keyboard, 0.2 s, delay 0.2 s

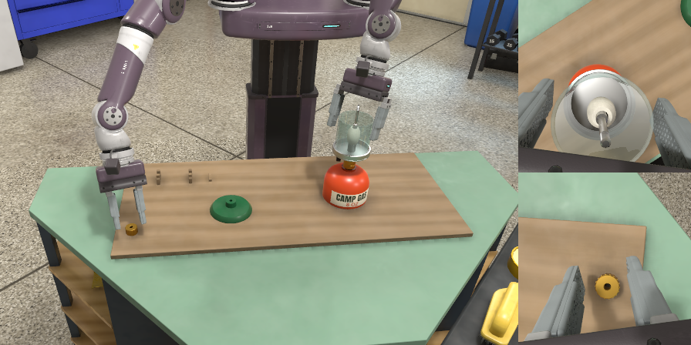R -259 656 781, 16 91 -39, -93 0 -36, 42. L 223 502 932, -21 94 -28, -81 0 59, 94. Base. Camera 711, 1 56 83, 100 -3 0

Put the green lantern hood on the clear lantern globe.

R> r1 w1 L> a14 r23 s9 e2
